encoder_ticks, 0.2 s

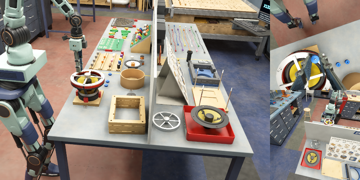R joints 22 9 36 137 -9 36 -157, 336 63 170, 0 0 -100, 4 100 0, 24. Torso joints 437. Base. Camera 757 -1196 831, -6 85 -53, 99 10 4
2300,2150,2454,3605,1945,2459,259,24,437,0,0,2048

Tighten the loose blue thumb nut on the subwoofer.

2287,2148,2437,3606,1950,2459,348,20,437,0,0,2048
